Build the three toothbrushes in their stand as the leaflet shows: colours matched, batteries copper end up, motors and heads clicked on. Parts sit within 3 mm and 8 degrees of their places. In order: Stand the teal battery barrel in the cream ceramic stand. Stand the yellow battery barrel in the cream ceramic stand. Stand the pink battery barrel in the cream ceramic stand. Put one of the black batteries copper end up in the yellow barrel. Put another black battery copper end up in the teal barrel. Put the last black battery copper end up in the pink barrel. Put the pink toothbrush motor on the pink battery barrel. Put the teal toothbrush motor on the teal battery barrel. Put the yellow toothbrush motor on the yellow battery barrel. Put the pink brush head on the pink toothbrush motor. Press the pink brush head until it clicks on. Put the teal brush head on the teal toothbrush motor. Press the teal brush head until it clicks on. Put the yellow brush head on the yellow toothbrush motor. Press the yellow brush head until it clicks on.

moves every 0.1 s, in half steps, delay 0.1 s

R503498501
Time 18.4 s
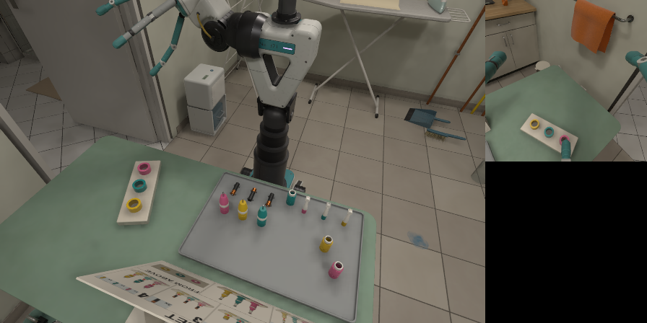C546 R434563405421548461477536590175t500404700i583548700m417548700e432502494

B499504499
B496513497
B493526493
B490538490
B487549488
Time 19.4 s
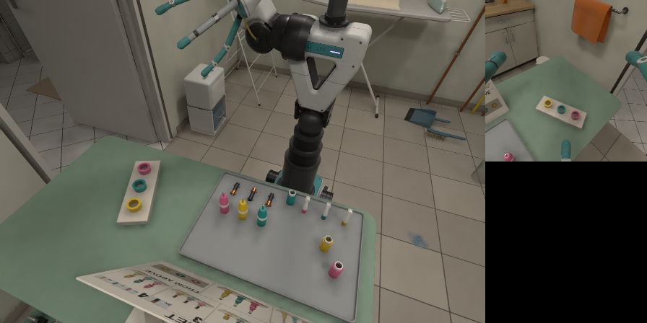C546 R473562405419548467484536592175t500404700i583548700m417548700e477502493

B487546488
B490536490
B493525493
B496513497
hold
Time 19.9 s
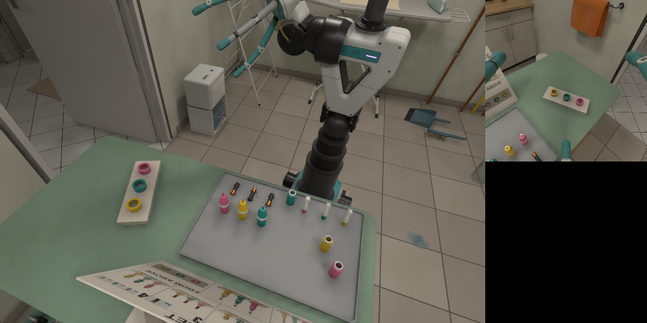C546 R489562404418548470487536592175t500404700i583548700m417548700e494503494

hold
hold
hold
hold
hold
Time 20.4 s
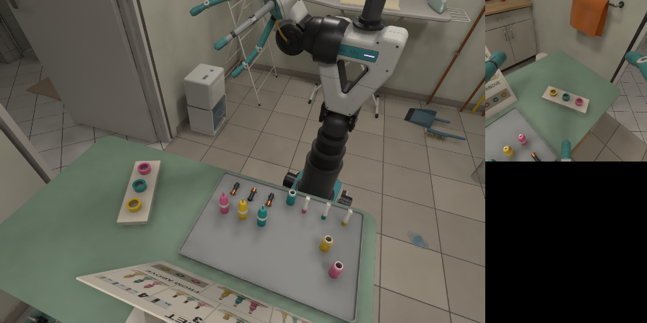C546 R486563405418548469487537592175t500404700i583548700m417548700e494503494

hold
hold
hold
hold
R510500503499492493500
R516502505501486484500t500503500i498499500m502499500
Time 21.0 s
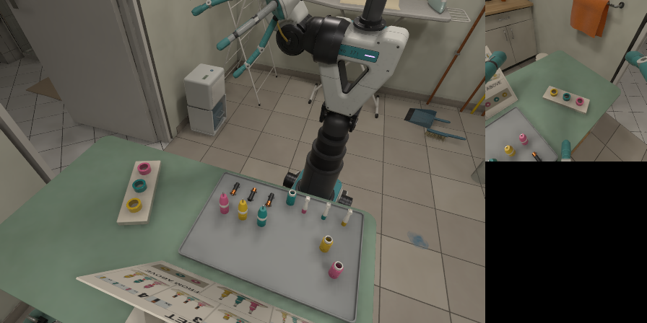C546 R487563404418548469487536592175t500404700i583548700m417548700e494503493

R525506509500476474500t500508500i493496500m507496500
R527508512499470470500t500512500i490494500m510494500
R531508517500466467500t500511500i490495500m510495500
R532508521497462467500t500511500i491495500m509495500
R534508521495462468500t500511500i491495500m509495500
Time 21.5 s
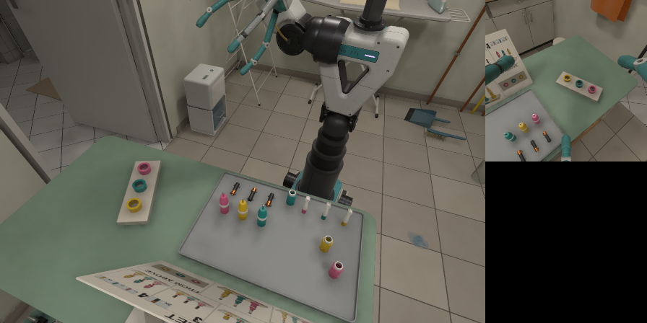C546 R493565405435562456477539589151t500418700i571541700m429541700e481517506

R535508519493460468500t500511500i491494500m509494500
R535510516491460469500t500511500i491494500m509494500
R536510510489460470500t500511500i491494500m509494500
R536512507488460471500t500511500i490495500m510495500
R538512503486460473500t500511500i490495500m510495500
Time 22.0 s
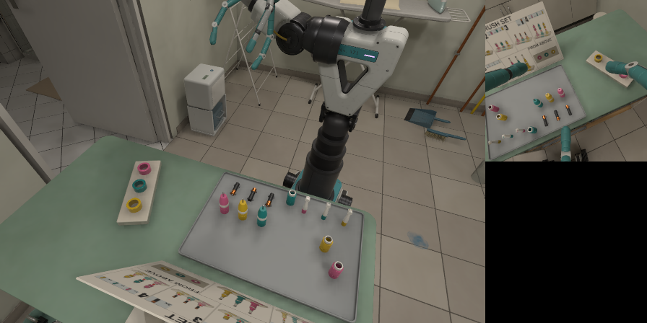C546 R501568408464570438464550578115t500437700i556532700m444532700e468542515

R538514496485458474500t500511500i490495500m510495500
R537514492482458476500t500511500i490494500m510494500
R537516486480460478500t500512500i490494500m510494500
R536516482477460477500t500512500i490494500m510494500
R537518476476460478500t500512500i490494500m510494500
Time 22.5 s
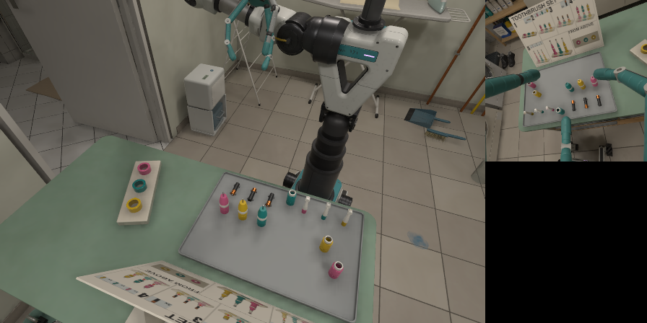C546 R510571405496566425454566560077t500457700i540523700m460523700e462567519

R536518472474462480500t500512500i489494500m511494500
R535520470471462482500t500506500i490494500m510494500
R537520466469462483500t500505500i495497500m505497500
R536524462466464483500t500505499i496497499m504497499e521628511
R538526458466464483500t500514497i486492496m514492496e525618513
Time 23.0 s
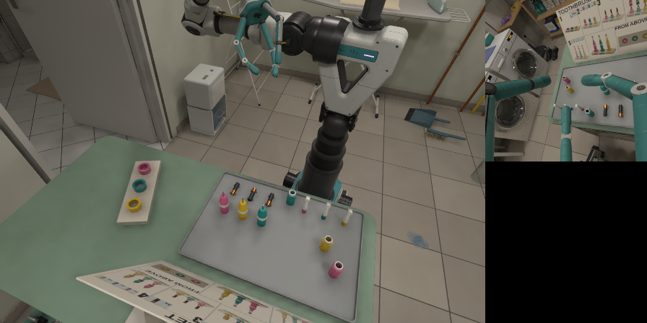C546 R519575399526549417451581533047t500471700i526515700m474515700e462592520

R542528452466466486500t500499500i499499500m501499500e524602512
R544530446463466488500t500495501i503502501m497502501
R549534436463468491500
R551538429462468494500
R546536436470476498500e489504483
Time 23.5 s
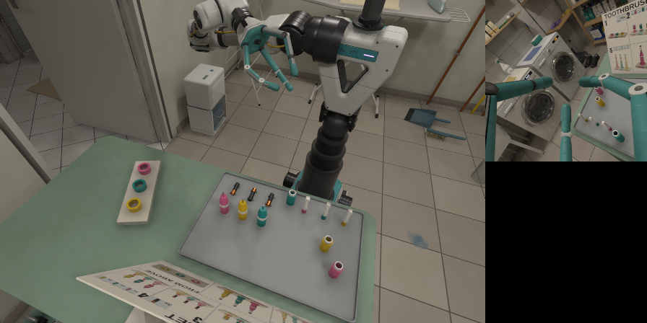C546 R529580388550526417455589500043t500472699i524514699m476514699e464603520

R538532448478482502500e485482481
R530528457485488504500
R528524461489490506500
R523524462492492506500
R523526462493492508500
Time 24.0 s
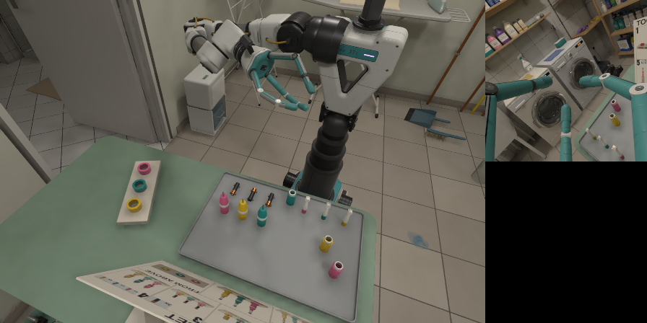C546 R536585379560515421455588483044t500472699i524514699m476514699e459596514

R528532458497492510500
R533538454501490514500e480560416
R534542453505490519500e483564407
R534548453508488524500
R529558459515488532500
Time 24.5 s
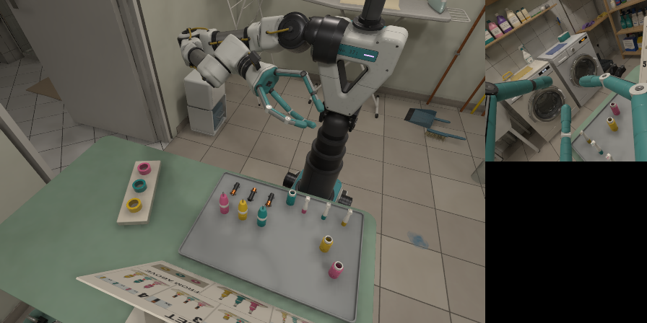C546 R541593371563519425449583479044t500472699i524514699m476514699e456607497

R525566468521488537500
R520568480528490542500
R513564490530492542500
R508558497532492541500
R504552502532494541500
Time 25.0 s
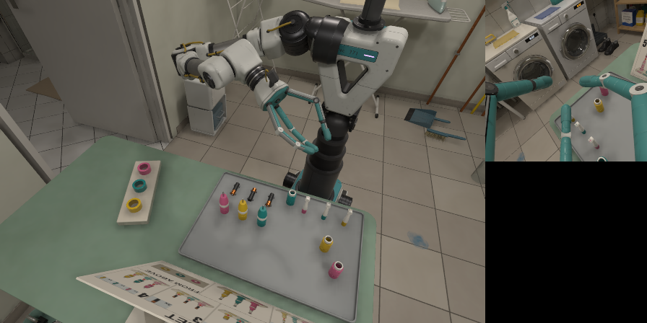C546 R545608366561546435431571485044t500472699i524514699m476514699e453608478

R504550505534494540500
R505546506535494541500
R505544506535494541500
R504542505534494540500
R504542505535494539500
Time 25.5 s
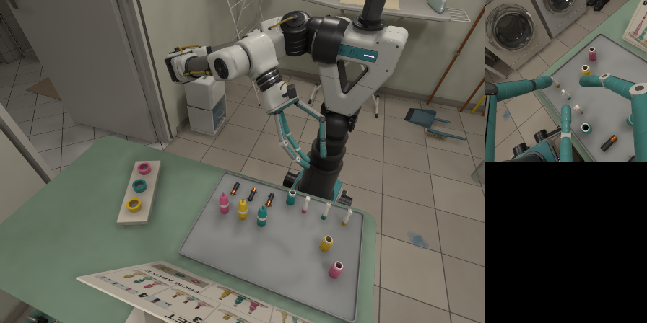C546 R544620368547574451414551496044t500472699i524514699m476514699e453602457

R504540505535494539500
R505540504535494539500
R507540502535494539500
R508540501535494539500
R507542499537494537500
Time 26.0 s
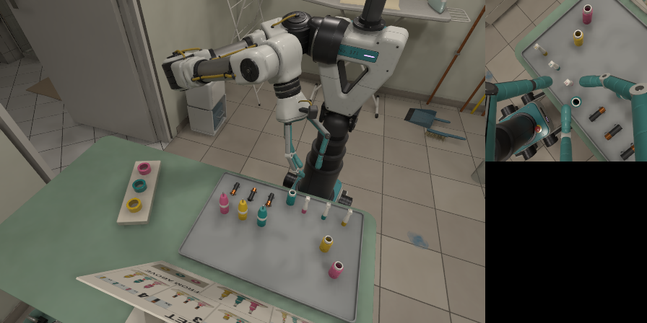C546 R543630370526593473404528501044t500472699i524514699m476514699e459596435

R509542498537494537500e545452404
R508542497534496534500e542444417
R508542497528496529500e537450433
R506538498520498522500e528464455
Re516480478
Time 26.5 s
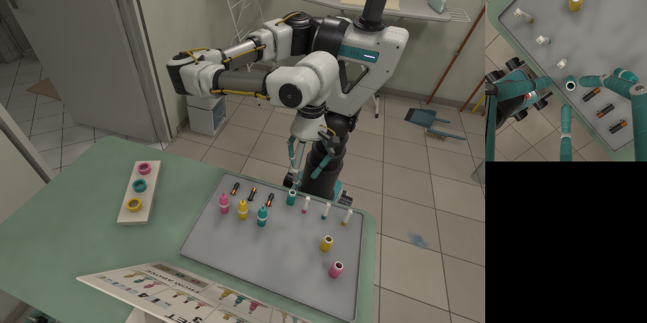C546 R543640371504600497400504502044t500472699i524514699m476514699e467587418

R503512500
hold
hold
hold
hold
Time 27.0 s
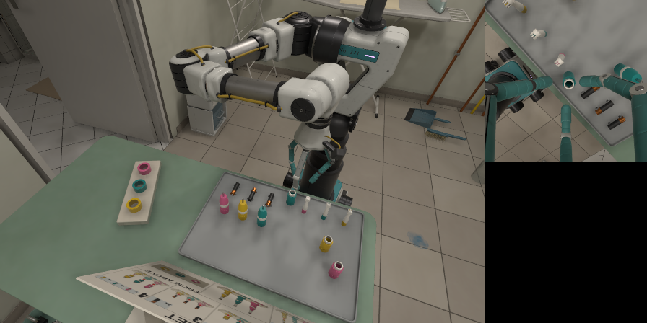C546 R543642371500600500400500501044t500472699i524514699m476514699e468585417

hold
R504496502
R506496501
hold
R506496501
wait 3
R491502512501500502500
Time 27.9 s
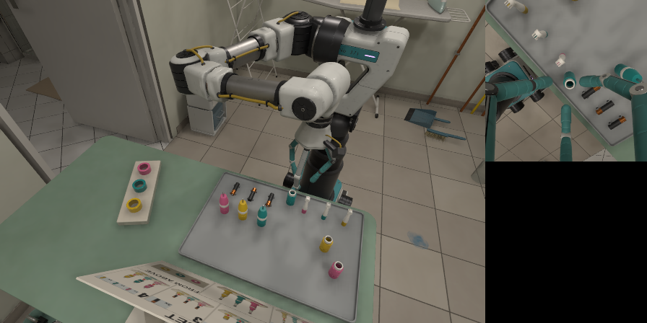C546 R543642371500600500400500501044t500472699i524514699m476514699e469585416

R480510520
R480540520
R487572513
R499600506
R501606502t500503500i498499500m502499500
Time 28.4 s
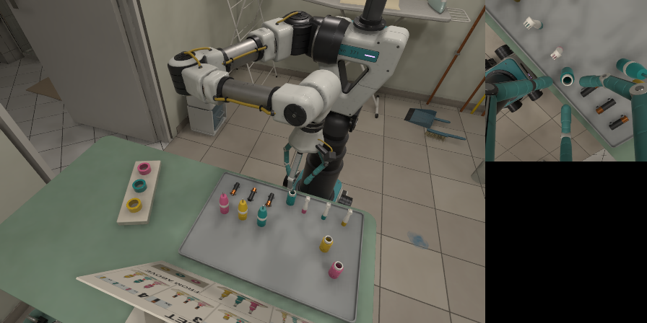C546 R540652374500600500400500501044t500472699i524514699m476514699e466590420

R503588500t500503499i496498499m504498499
R501564502t500508498i490495498m510495498
R503536500t500501500i499500500m501500500
Rt500504499i496497499m504497499
Rt500497501i504502501m496502501
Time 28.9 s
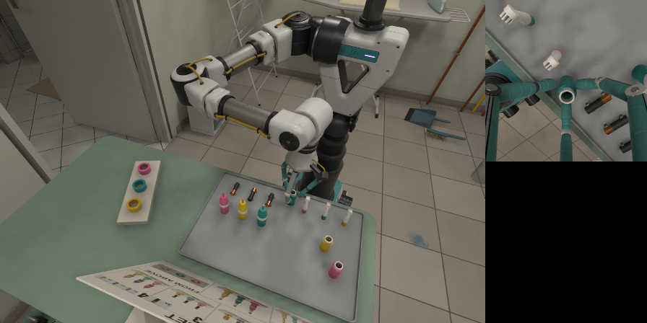C546 R540665374500600500400500501031t500477698i519511698m481511698e466597422

Rt500500501i500500501m500500501
Rt500502501i498499501m502499501
Ri497498501m503498501
Rt500504500i496498500m504498500
Rt500504500i496498500m504498500
Rt500504500i495497500m505497500
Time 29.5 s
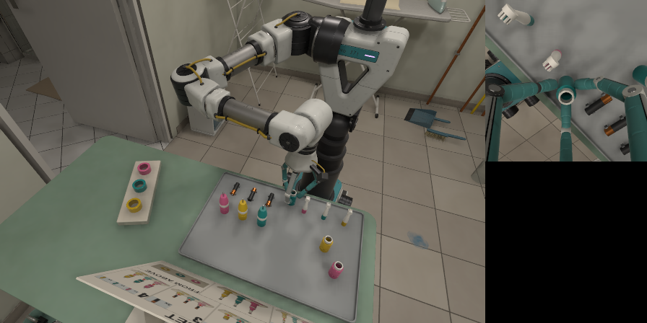C546 R540665374500600500400500501025t500481699i516509700m484509700e466597422

Rt500502500i497498499m503498499
Rt500506498i491495496m509495496
Rt500511496i485492494m515492494
Rt500512496i485491494m516491494
hold
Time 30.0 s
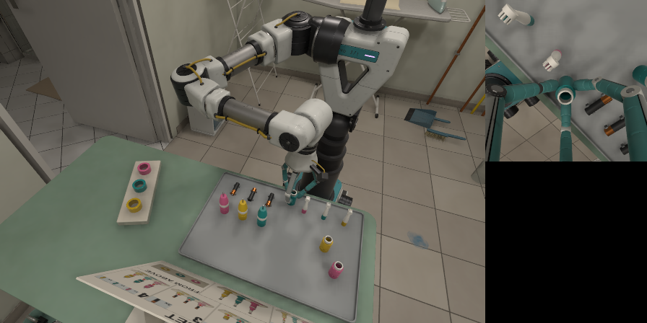C546 R540665374500600500400500501022t500483699i514509699m485509699e466597422

hold
R500468503496500495500
R492436503491500492500
R462410507482500484500
R429406513473500478500
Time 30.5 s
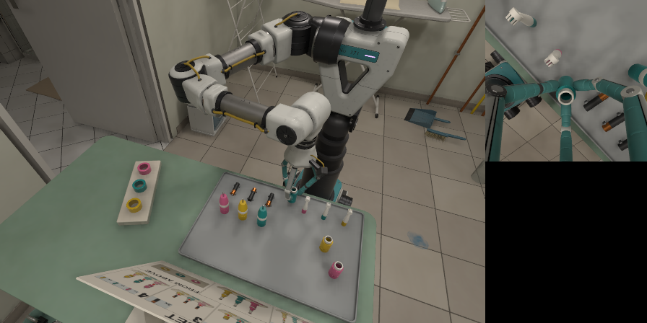C546 R539657374504600496400504501022t500483699i514509699m485509699e463594426

R394422520467500477500
R372442524464500480500
R360462525463500486500
R355474522463502491500
R355482522468502497500
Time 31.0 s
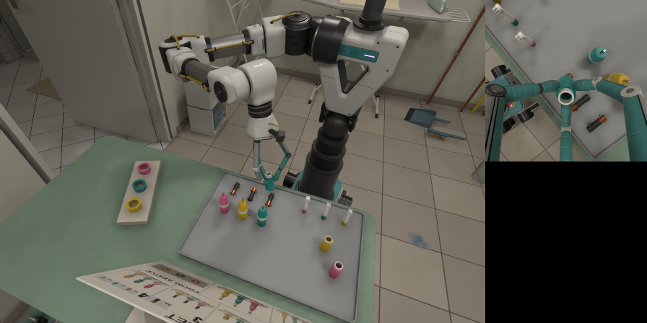C546 R515646376517595472402518499021t500483699i514509699m485509699e450592466

R356486521471502502500
R355490519478504507500
R355494516483504511500
R355494516490504513500
R355496516497504515500
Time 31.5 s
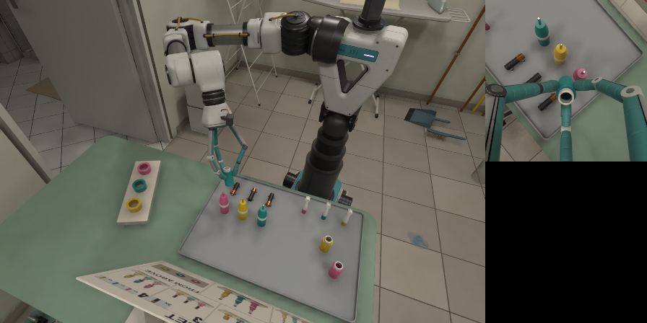C546 R485644379513590458401514498021t500483699i514509699m485509699e452589494

R356496514502504516500e507482532
R359498514511504517500
R357498512519502515500
R356500511525502513500
R358502509531502511500
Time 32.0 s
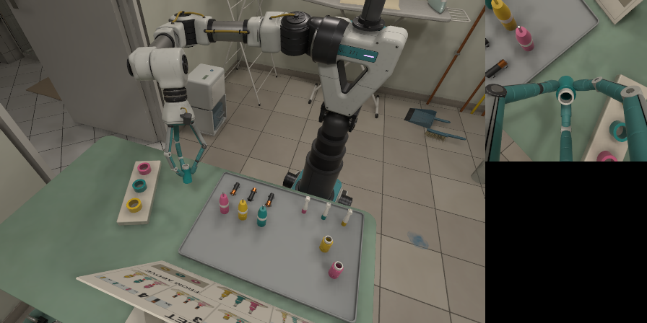C546 R454644381504594465400504500021t500483699i514509699m485509699e452587495

R357504508536502510500
R358510507541500506500
R362516506544500504500
R388534503540500502500
R420544502532502503500i485490494m516492494
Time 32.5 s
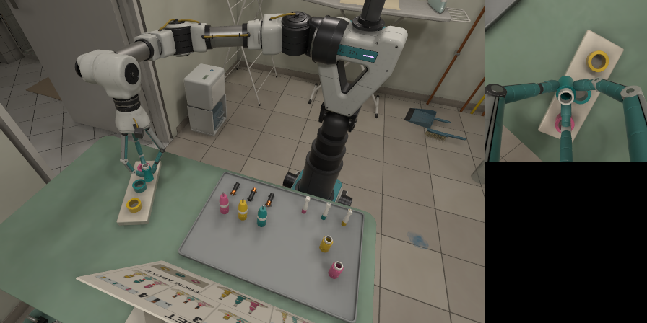C546 R425648384501600490400501501021t500483699i514509699m485509699e450588476

R457538503522502503500
hold
R496506501
R501500502
hold
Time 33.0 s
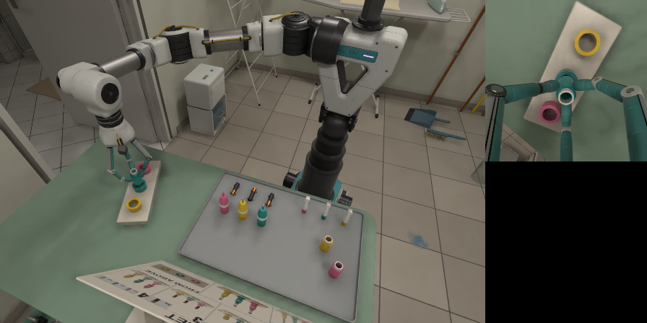C546 R419653385500600500400500501021t500483699i515508699m486509699e450589469

hold
R501500504
R501504504
R501506504
R502506503
R501504502
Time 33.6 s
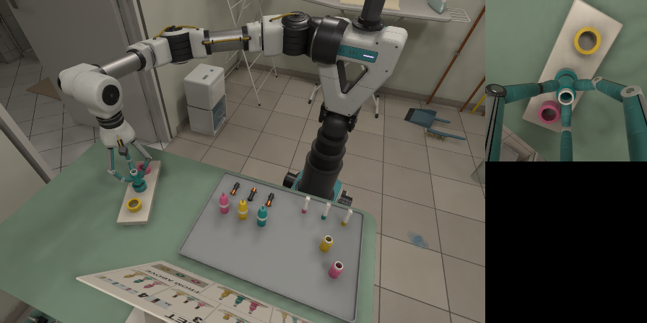C546 R419654385500600500400500502021t500483699i515508699m486509699e450589469

R503506500
R503508500
R503512500
R503516500
R503520500
